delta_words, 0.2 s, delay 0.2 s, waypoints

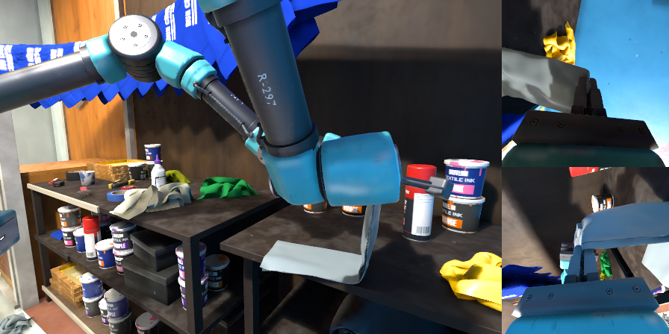R 208 81 471, 41 17 90, -7 99 -15, 3. L 247 89 556, 87 36 -35, 34 -93 -12, 3. Camera 999, 0 14 99, 100 2 0

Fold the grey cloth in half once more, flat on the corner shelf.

R right 18 down 25 near 12 tipaway 0 close 3 L right 20 down 19 near 13 tipaway 0 close 3
